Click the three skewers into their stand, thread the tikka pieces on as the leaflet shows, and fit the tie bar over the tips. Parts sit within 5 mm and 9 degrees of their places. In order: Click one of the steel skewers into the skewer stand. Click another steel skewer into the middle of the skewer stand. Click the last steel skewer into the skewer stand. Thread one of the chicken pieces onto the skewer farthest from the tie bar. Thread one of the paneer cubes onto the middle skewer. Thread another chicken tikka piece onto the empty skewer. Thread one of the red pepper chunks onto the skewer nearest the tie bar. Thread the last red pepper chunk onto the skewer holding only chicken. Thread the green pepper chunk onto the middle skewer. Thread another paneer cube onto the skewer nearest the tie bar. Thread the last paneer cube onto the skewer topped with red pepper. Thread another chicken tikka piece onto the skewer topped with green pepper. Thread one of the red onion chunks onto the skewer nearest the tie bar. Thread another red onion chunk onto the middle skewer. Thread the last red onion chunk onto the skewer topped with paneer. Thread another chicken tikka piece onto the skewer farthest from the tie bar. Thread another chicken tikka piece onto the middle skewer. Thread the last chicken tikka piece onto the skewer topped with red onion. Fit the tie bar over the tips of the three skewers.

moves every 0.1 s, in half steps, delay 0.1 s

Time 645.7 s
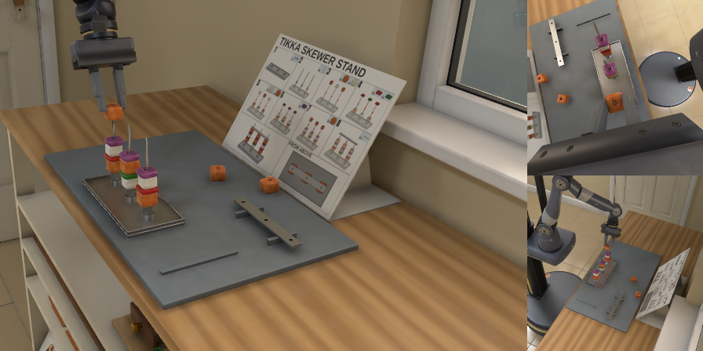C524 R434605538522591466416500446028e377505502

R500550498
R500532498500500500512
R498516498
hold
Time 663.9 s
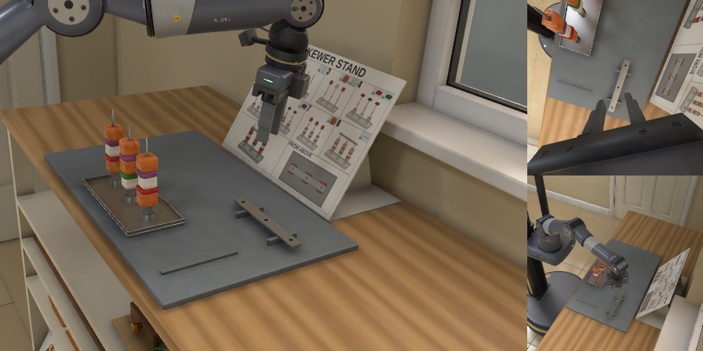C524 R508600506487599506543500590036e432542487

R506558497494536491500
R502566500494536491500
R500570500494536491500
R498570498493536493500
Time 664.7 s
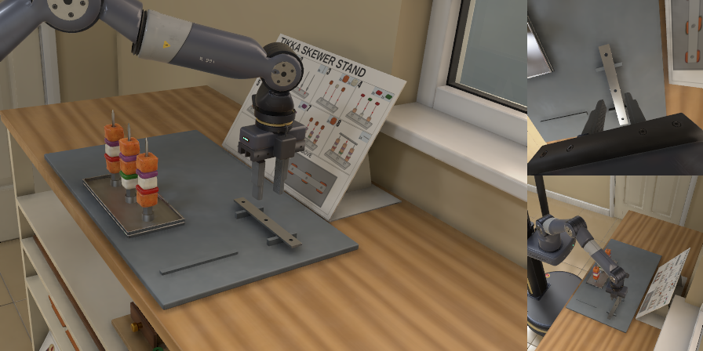C524 R509628506499600500583501556036e431541489

hold
hold
hold
hold
hold
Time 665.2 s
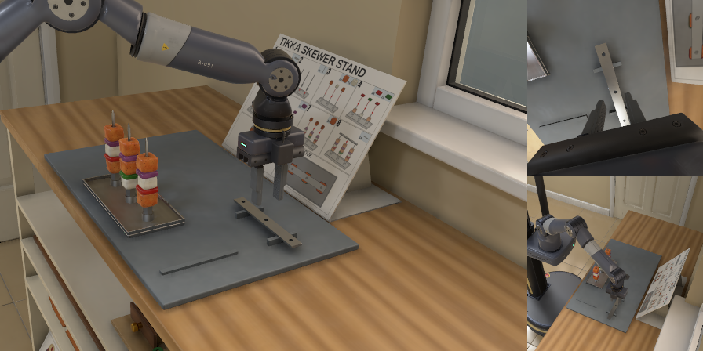C524 R509629506500600500584500555036e431541489

R498514500500502500500
R500530500
R500540500
R498538500
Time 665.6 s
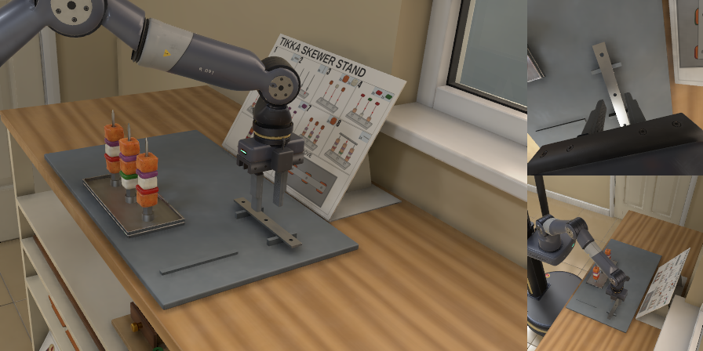C524 R510635506500600500584500554036e433544490

R498530500
R498520498500500500476
R498512498
hold
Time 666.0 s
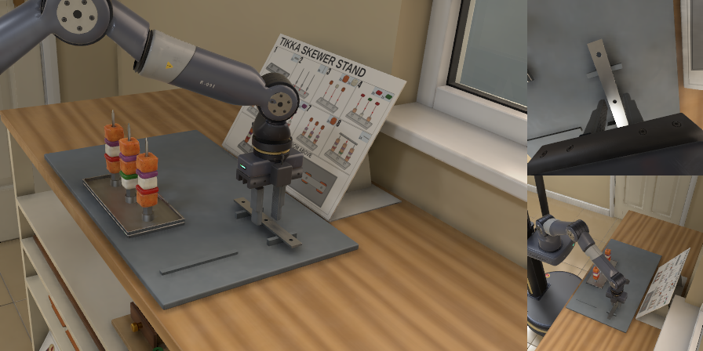C524 R509640506500600500584500554023e434546490

R498500500
hold
hold
R498476500
R494452501
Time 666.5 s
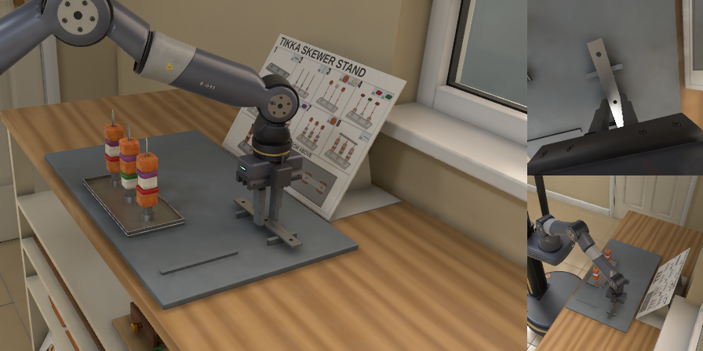C524 R509639506500600500584500554022e433545490

R477428506
R456422514
R435428524
R419444526
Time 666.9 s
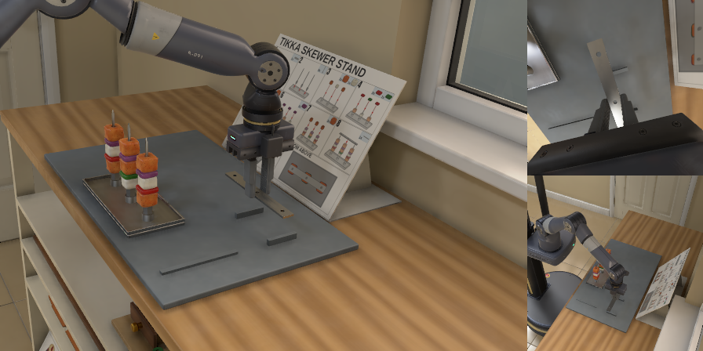C524 R501624509500600500584500554022e425532490

R412450530
R410452530
R412454530
R412454530
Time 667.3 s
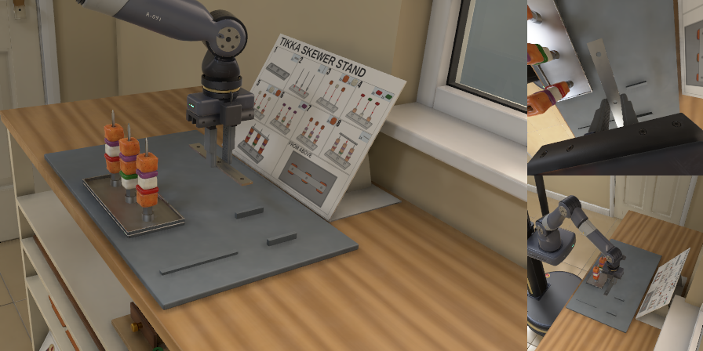C524 R482614515500600500584500554022e409518492

R412454530
R412454530
R414454529
R418456529
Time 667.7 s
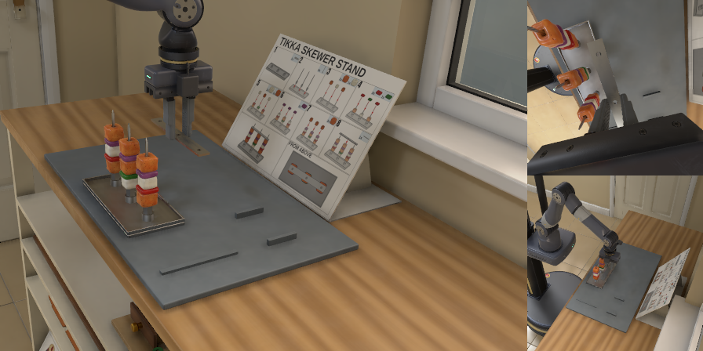C524 R463604522500600500584500554022e393508491

R433464524
R452474517
R473486509
hold
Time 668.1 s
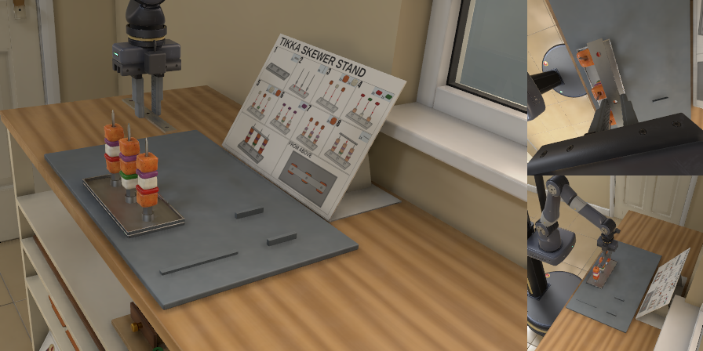C524 R452598526500600500584500554022e384504490

hold
R500498498
R497498496
R484500489
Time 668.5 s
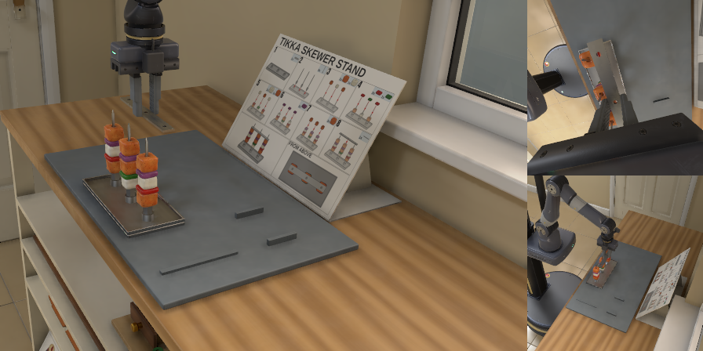C524 R452598526500600500584500554022e384504490

R471502483
R466504480500502500500
R472506481
R483510487
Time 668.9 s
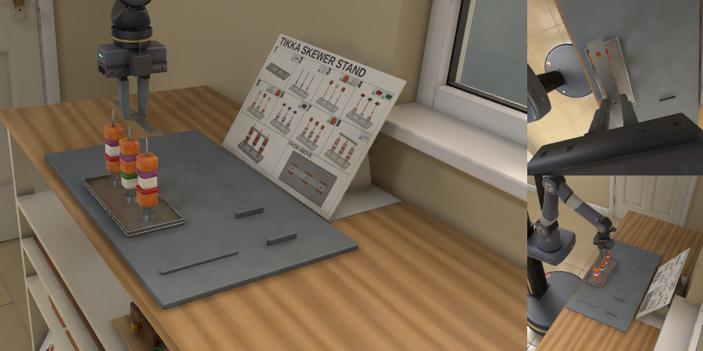C524 R446600522500600500585500553022e379502487

R493512495
R498514498
R498516498
R500526498
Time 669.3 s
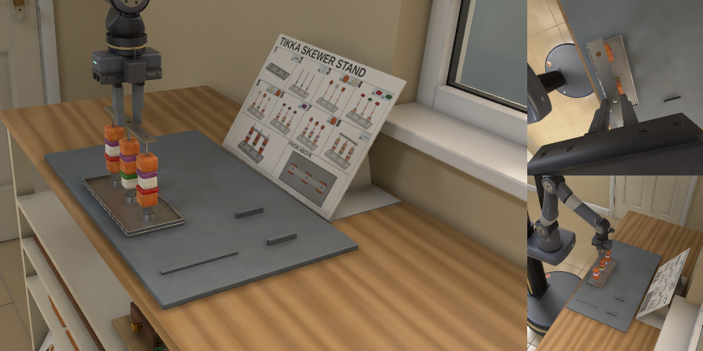C524 R445603522500600500585500553022e380502487

R500534500
R500530500
R500524498502500500514
hold
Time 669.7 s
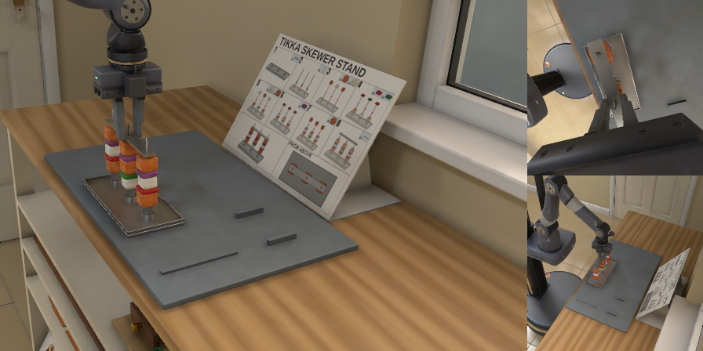C524 R445610522500600500585500553025e383504489

R498504498500500500500
hold
hold
hold
R500470500
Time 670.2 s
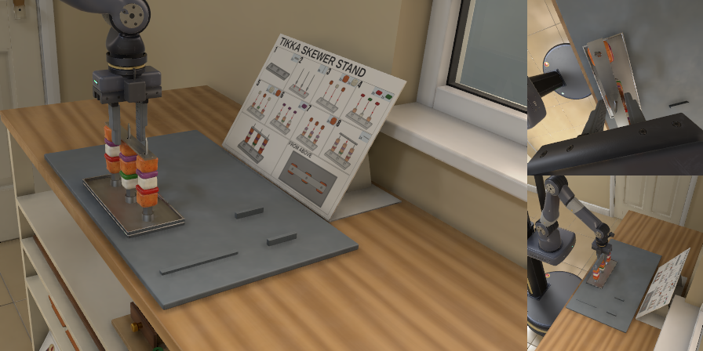C524 R445611522500600500585500553036e383504489

R502442500
R504424501
R514420508500500500534
R539434524
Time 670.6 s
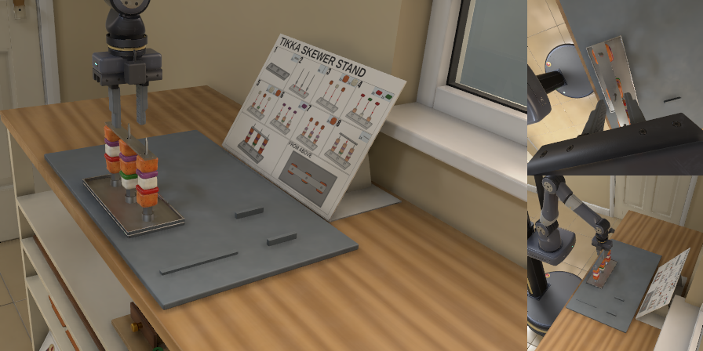C524 R446598522500600500585500553036e378502486

R561458538
R564476540
R550482532
R527490516
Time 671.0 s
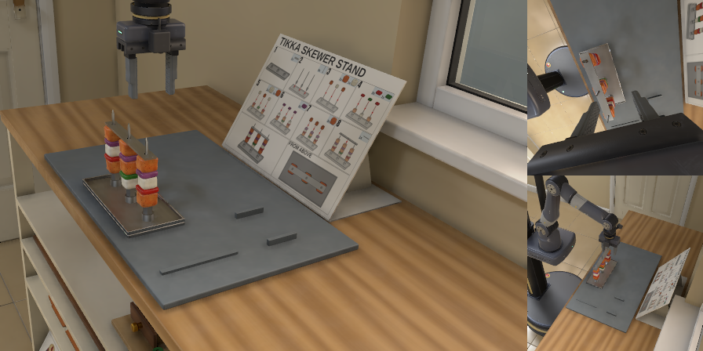C524 R457589530500600500585500553069e387506491

R509496505
hold
hold
hold
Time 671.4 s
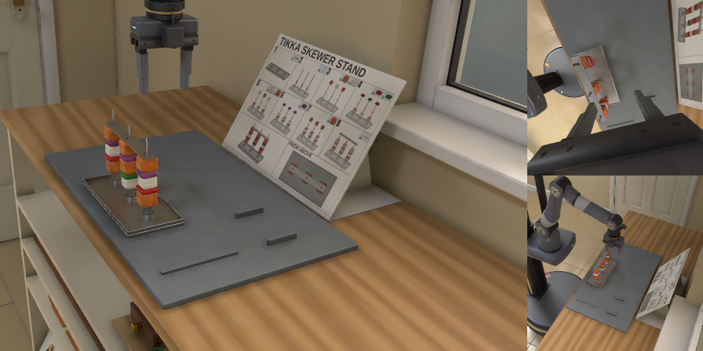C524 R460588531500600500585500553070e388506492

hold
hold
hold
hold
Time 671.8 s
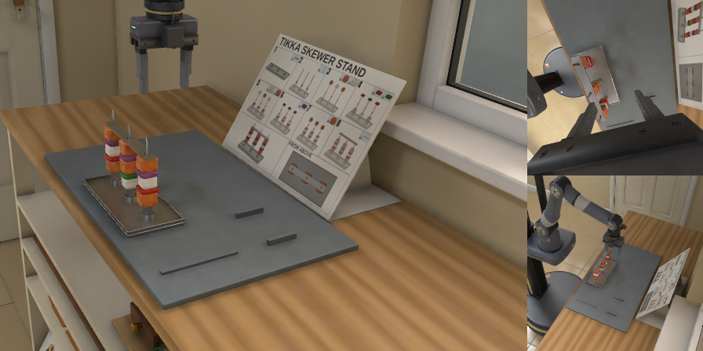C524 R460588531500600500585500553070e388506492

hold
hold
hold
hold
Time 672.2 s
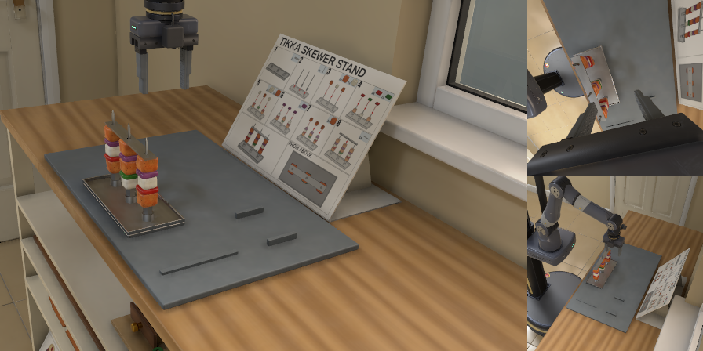C524 R460588531500600500585500553070e388506492

done
